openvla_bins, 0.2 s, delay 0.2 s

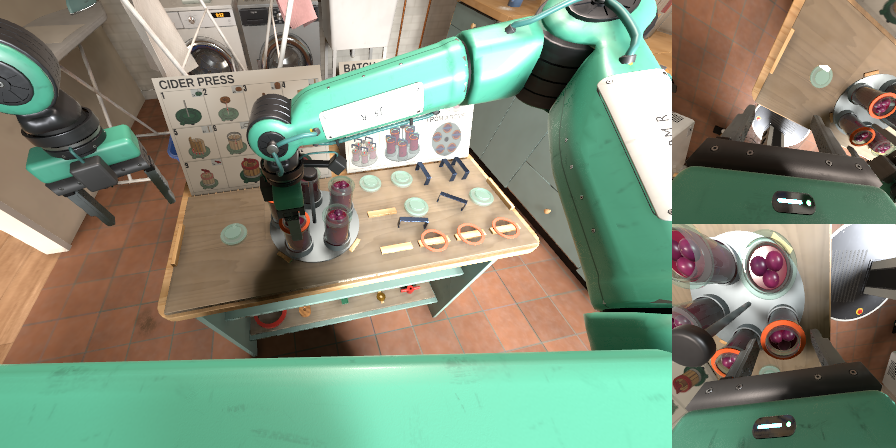R -87 -11 521, 0 60 80, 20 78 -59, 77. L -328 -30 413, 0 60 80, 85 -41 32, 82. Camera 539, 0 -60 -80

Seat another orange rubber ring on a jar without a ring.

130 122 119 128 128 128 178 128 128 128 128 128 128 191
